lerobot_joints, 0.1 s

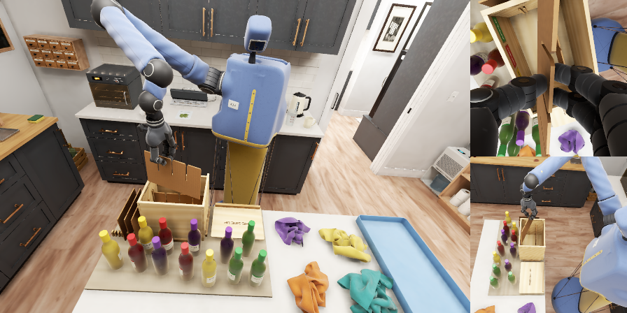R joints 132 32 -123 113 -70 34 -13, 671 -161 453, -11 1 -99, -99 2 11, 0, tips 0 -12 176, 15 10 177, -15 11 176. Torso joints 855. Base. Camera 1250 305 1016, -77 -22 -59, -34 94 9
{"j1.pos": 131.6, "j2.pos": 31.9, "j3.pos": -123.1, "j4.pos": 113.1, "j5.pos": -69.5, "j6.pos": 34.1, "j7.pos": -13.2, "grip.pos": 0, "thumb_x.pos": 0.0, "thumb_y.pos": -11.6, "thumb_z.pos": 175.7, "index_x.pos": 15.2, "index_y.pos": 9.8, "index_z.pos": 176.9, "middle_x.pos": -15.2, "middle_y.pos": 10.7, "middle_z.pos": 176.4, "t1.pos": 854.8, "forward.pos": 0.0, "left.pos": 0.0, "turn_left.pos": 0.0}

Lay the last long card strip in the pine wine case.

{"j1.pos": 129.2, "j2.pos": 31.7, "j3.pos": -123.6, "j4.pos": 112.1, "j5.pos": -69.1, "j6.pos": 34.1, "j7.pos": -14.2, "grip.pos": 0, "thumb_x.pos": 0.0, "thumb_y.pos": -0.2, "thumb_z.pos": 170.6, "index_x.pos": 15.2, "index_y.pos": 3.6, "index_z.pos": 174.8, "middle_x.pos": -15.2, "middle_y.pos": 4.9, "middle_z.pos": 174.3, "t1.pos": 854.8, "forward.pos": 0.0, "left.pos": 0.0, "turn_left.pos": 0.0}
